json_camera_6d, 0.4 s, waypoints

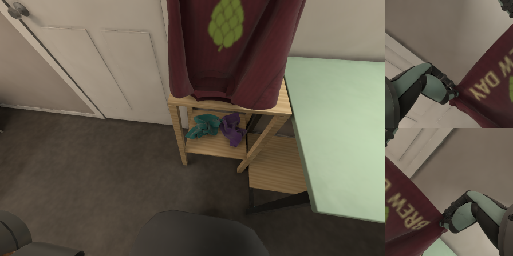R 171 -300 209, 6 17 98, 6 -98 16, 0, tips 12 22 104, 17 34 102, 3 36 104. L -26 -322 232, 12 18 98, -22 96 -15, 0, tips 14 -25 103, 18 -36 103, 4 -34 103. Base. Camera 477, -3 -53 -85
{"right": {"position": [0.171, -0.300, 0.209], "rotation": [-0.997, -0.047, 0.065, 0.058, -0.985, 0.163], "gripper": 0.000, "thumb": [0.012, 0.022, 0.104], "index": [0.017, 0.034, 0.102], "middle": [0.003, 0.036, 0.104]}, "left": {"position": [-0.026, -0.322, 0.232], "rotation": [0.969, 0.192, -0.155, -0.215, 0.964, -0.153], "gripper": 0.000, "thumb": [0.014, -0.025, 0.103], "index": [0.018, -0.036, 0.103], "middle": [0.004, -0.034, 0.103]}, "base": [0.000, 0.000, 0.000]}

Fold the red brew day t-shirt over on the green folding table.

{"right": {"position": [0.175, -0.302, 0.213], "rotation": [-0.997, -0.050, 0.063, 0.060, -0.984, 0.167], "gripper": 0.000, "thumb": [0.016, 0.052, 0.091], "index": [0.014, 0.020, 0.093], "middle": [0.005, 0.028, 0.098]}, "left": {"position": [-0.022, -0.325, 0.235], "rotation": [0.969, 0.193, -0.153, -0.217, 0.964, -0.157], "gripper": 0.000, "thumb": [0.016, -0.053, 0.091], "index": [0.015, -0.019, 0.094], "middle": [0.004, -0.028, 0.099]}, "base": [0.066, -0.001, 0.001]}
